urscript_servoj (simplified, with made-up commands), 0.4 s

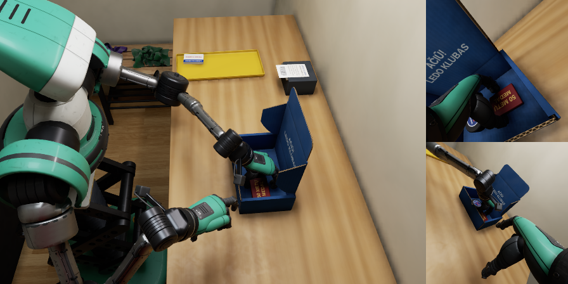R joints 18 41 21 134 71 -95 -7, 421 -265 1024, 17 10 -98, 80 57 20, 96, tips 15 -12 123, 24 102 126, 6 106 126, -10 40 66, -21 39 59. L joints 71 4 -68 78 25 -86 64, 580 -83 880, 0 0 -100, -100 -2 0, 65, tips 15 -7 124, 24 -86 125, 7 -86 125, -10 -39 63, -21 -39 58. Torso joints 230. Base. Camera 398 -630 1775, 4 63 -78, 100 -6 0
right: servoj([0.3108, 0.7183, 0.3711, 2.3325, 1.2408, -1.6560, -0.1157])
right: rq_move(0)
right: set_thumb([0.015, -0.012, 0.123])
right: set_index([0.024, 0.102, 0.126])
right: set_middle([0.006, 0.106, 0.126])
right: set_ring([-0.010, 0.040, 0.066])
right: set_little([-0.021, 0.039, 0.059])
left: servoj([1.2331, 0.0713, -1.1812, 1.3671, 0.4296, -1.4985, 1.1191])
left: rq_move(83)
left: set_thumb([0.015, -0.007, 0.124])
left: set_index([0.024, -0.086, 0.125])
left: set_middle([0.007, -0.086, 0.125])
left: set_ring([-0.010, -0.039, 0.063])
left: set_little([-0.021, -0.039, 0.058])
set_torso([0.230])
set_base([0.000, 0.000, 0.0000])

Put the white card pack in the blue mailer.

right: servoj([0.3127, 0.7192, 0.3719, 2.3331, 1.2423, -1.6573, -0.1144])
right: set_thumb([0.015, -0.012, 0.124])
right: set_index([0.024, 0.106, 0.124])
right: set_little([-0.022, 0.040, 0.059])
left: servoj([1.2776, 0.0707, -1.1752, 1.3817, 0.4672, -1.5345, 1.1178])
left: set_index([0.024, -0.087, 0.125])
left: set_middle([0.007, -0.087, 0.125])
left: set_ring([-0.010, -0.040, 0.066])
left: set_little([-0.022, -0.039, 0.059])
